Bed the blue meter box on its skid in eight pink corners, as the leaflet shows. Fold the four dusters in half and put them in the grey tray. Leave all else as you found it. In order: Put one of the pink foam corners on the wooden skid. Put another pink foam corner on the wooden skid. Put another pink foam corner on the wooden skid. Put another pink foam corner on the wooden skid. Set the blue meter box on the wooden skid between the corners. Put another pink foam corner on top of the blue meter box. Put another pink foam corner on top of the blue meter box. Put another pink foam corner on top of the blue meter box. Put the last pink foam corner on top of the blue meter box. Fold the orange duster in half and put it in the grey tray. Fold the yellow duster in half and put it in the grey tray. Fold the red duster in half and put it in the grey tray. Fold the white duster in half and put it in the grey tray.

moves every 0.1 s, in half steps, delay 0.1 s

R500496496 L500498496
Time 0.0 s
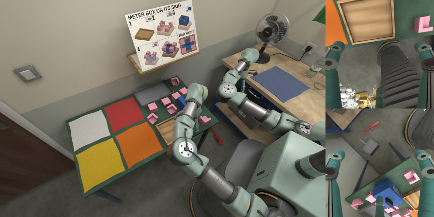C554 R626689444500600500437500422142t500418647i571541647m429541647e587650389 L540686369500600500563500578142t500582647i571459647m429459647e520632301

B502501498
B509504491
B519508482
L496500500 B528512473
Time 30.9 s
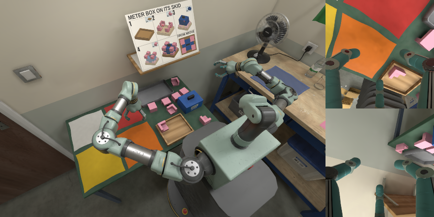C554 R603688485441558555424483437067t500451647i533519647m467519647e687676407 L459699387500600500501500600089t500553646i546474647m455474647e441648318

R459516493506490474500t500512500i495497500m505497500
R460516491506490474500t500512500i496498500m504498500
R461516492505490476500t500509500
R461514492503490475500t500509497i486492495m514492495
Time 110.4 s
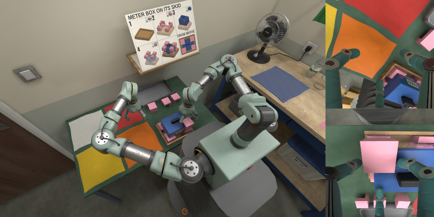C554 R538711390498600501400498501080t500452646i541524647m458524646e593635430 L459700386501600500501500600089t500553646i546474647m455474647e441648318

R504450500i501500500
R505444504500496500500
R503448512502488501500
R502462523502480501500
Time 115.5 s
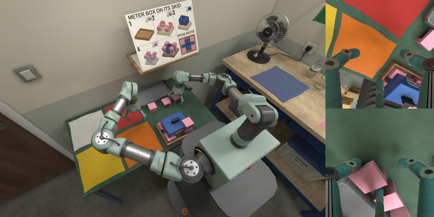C554 R530734449500600501448501415083t500450646i543525646m457525646e599672433 L459700386500600500501500600089t500553646i546474647m455474647e441648318

Rt500505500i496497500m504497500
Rt500505500i496498500m504498500
Rt500505500i496498500m504498500
Rt500505500i496498500m504498500
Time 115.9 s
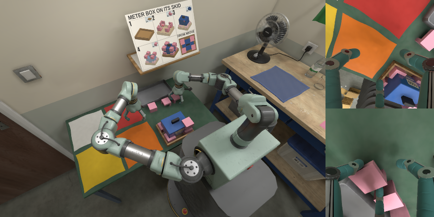C554 R530734449500600501448501415071t500457647i538522647m462522646e599672433 L459700386501600500501500600089t500553646i546474647m455474647e441648318

Rt500499500i496498500m500500501
Rt500499500i496498500m499500500
Ri496498500
Ri496497500
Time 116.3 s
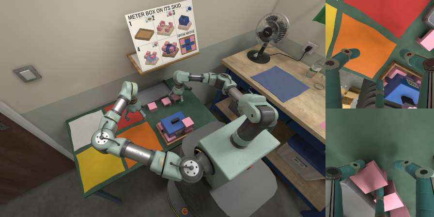C554 R530734449500600501448501415067t500457647i534520647m462522647e599672433 L459700386500600500501500600089t500553646i546474647m455474647e441648318

Ri496497500
Ri496497500
Ri496498500
Ri496498500
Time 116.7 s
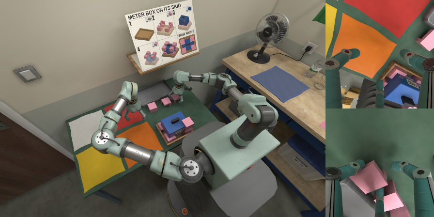C554 R530734449500600501448501415064t500457647i529516647m462522647e599672433 L459700386500600500501500600089t500553646i546474647m455474647e441648318

Ri496498500
Ri496498500
Ri496498500
Ri496498500
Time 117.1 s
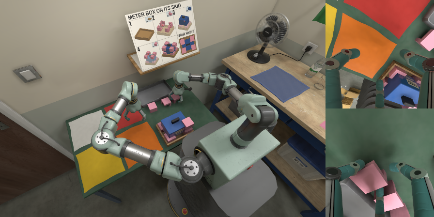C554 R530734449500600501448501415061t500457647i525514647m462522647e599672433 L459700386500600500501500600089t500553646i546474647m455474647e441648318

Ri496498500
Ri496498500
Ri496498500
Ri496498500
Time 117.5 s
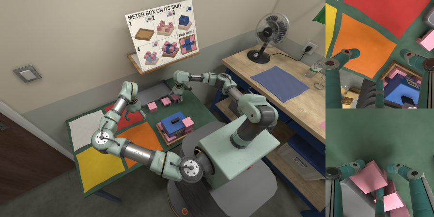C554 R530734449500600501448501415057t500457647i520512647m462522647e599672433 L459700386500600500501500600089t500553646i546474647m455474647e441648318

Ri496497500
Ri496497500
Ri496497500
Ri495498500
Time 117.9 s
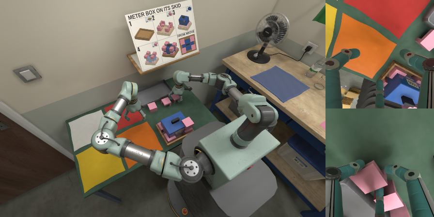C554 R530734449500600501448501415054t500457647i516509647m462522647e599672433 L459700386500600500501500600089t500553646i546474647m455474647e441648318

Ri495498500
Ri495498500
Ri495497500
Ri495497500
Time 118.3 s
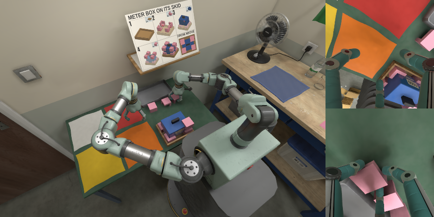C554 R530734449500600501448501415050t500457647i510506647m462522647e599672433 L459700386500600500501500600089t500553646i546474647m455474647e441648318

Ri495497500
hold
Rt500504499i496497497m505497499
Rt500505499i496497496m507496499
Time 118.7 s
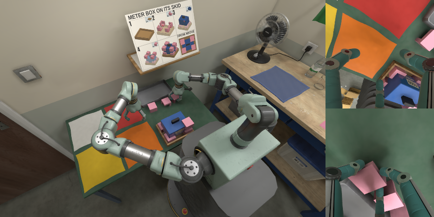C554 R530734449500600501448501415046t500457647i506504647m462522647e599672433 L459700386500600500501500600089t500553646i546474647m455474647e441648318

Rt500506499i496497496
Ri496498498
hold
hold
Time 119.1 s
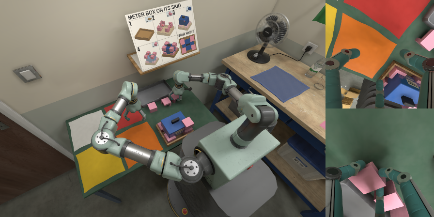C554 R530734449500600501448501415042t500460646i505503646m464521646e599672433 L459700386500600500501500600089t500553646i546474647m455474647e441648318

R504488495
R509476491501500503500
R512460488503502504500
R514450485505504504500
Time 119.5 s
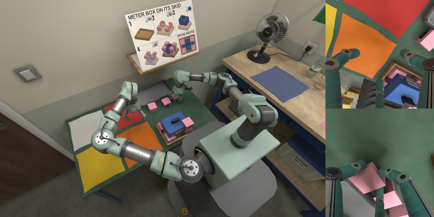C554 R530730448499600502448501415041t500460646i504503646m465521646e601670434 L459700386501600500501500600089t500553646i546474647m455474647e441648318

R513450482505510504500
R511458478503518504500
R505470480501526503500
R501478480500530500500
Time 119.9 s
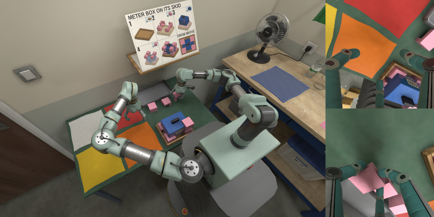C554 R532723444497600504440502420040t500461646i504503646m465520646e604664435 L459700386500600500501500600089t500553646i546474647m455474647e441648318

R500484482498532499500e489488499
R500486482498534499500e487492498
R500486482498534499500i498499499
R500484482497534501500m504498499
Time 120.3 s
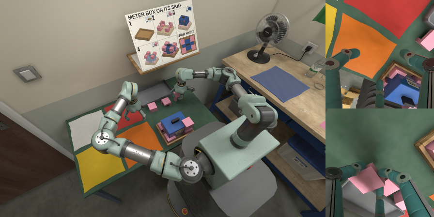C554 R532721442499600504424502435040t500461646i504502646m465520646e603662435 L459700386501600500501500600089t500553646i546474647m455474647e441648318

R500486482497534501500
R500486482497534501500
R502484483500534500500
R502486483500534500500
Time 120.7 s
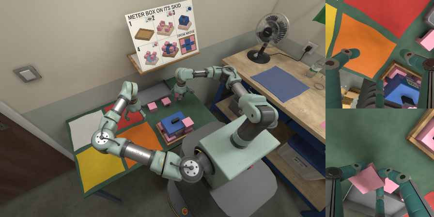C554 R531718439499600503412501452040t500461646i504503646m466520646e602658435 L459700386500600500501500600089t500553646i546474647m455474647e441648318

R500486482500534500500
R500486482498534499500
R500486482498534499500
R502484483498534499500
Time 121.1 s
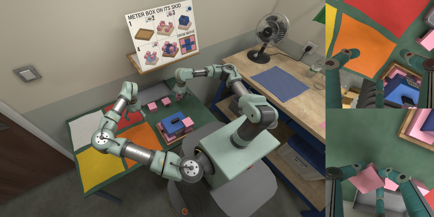C554 R531716436500600503404501472040t500461646i504503646m466520646e601654435 L459700386500600500501500600089t500553646i546474647m455474647e441648318

R500486482497534501500
R500486482499534502500
R500486482499534502500
R500486482500534500500
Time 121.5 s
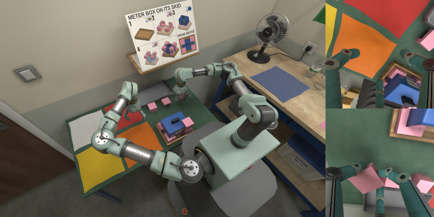C554 R530714432500600502400500493040t500461646i504503646m466520646e601650434 L459700386500600500501500600089t500553646i546474647m455474647e441648318

R502484483498534499500
R500486482498534499500
R500486482497534501500
R500486482498532499500
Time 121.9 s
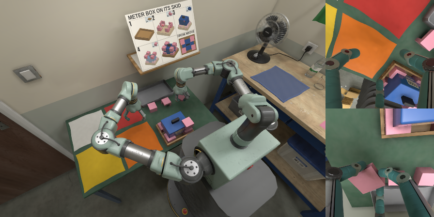C554 R530712429501600501401501515039t500461646i504503646m466520646e600646434 L459700386501600500501500600089t500553646i546474647m455474647e441648318

R502486483500532500500
R501484485500534500500
R502486483499534502500
R500486482497534501500
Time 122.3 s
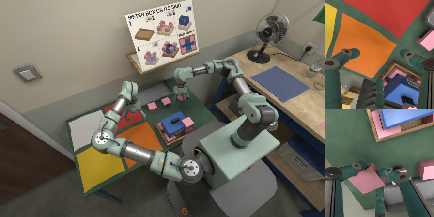C554 R530710427501600500407501535039t500461646i504503646m466520646e599641433 L459700386501600500501500600089t500553646i546474647m455474647e441648318

R498488472498530499500
R496490462498524499500
R491492442500516500500
R489498426
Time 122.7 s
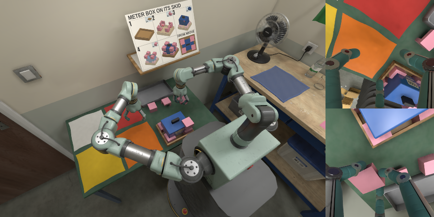C554 R529708420501600499413502550039t500461646i504503646m466520646e597638432 L459700386501600500501500600089t500553646i546474647m455474647e441648318

R487500418
R487502422
R488502434
R489502446
